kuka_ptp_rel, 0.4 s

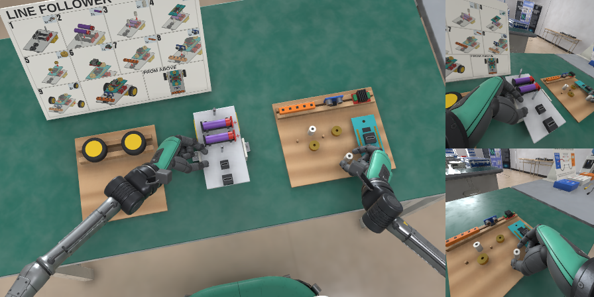R joints -14 55 -11 128 1 -64 116, 439 -299 36, 47 32 -82, 55 -84 -1, 16, tips 15 25 125, 15 68 125, 7 44 74, -10 40 66, -21 39 60. L joints 61 55 -84 105 67 -16 61, 493 47 76, -9 -75 -66, -99 12 -1, 5, tips 16 -32 124, 16 -61 126, 6 -44 74, -10 -40 66, -21 -39 60. Torso joints 292. Base. Camera 171 58 1136, 30 -5 -95, -18 -98 0

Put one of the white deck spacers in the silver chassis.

R: PTP_REL {A1 0.24, A2 -0.19, A3 -0.24, A4 -0.15, A5 -0.14, A6 -0.02, A7 -0.06}
L: PTP_REL {A1 -0.01, A2 0.04, A3 0.01, A4 0.05, A5 -0.03, A6 0.01, A7 0.02}
L: GRIP(0.0)
L: SET_thumb({thumb_x 5.5, thumb_y -14.5, thumb_z -2.9})
L: SET_index({index_x 2.4, index_y 17.0, index_z -4.2})
L: SET_middle({middle_x 0.0, middle_y -0.1, middle_z -3.0})
L: SET_ring({ring_x 0.0, ring_y 0.1, ring_z -2.5})
L: SET_little({little_x -0.3, little_y 0.1, little_z -1.9})
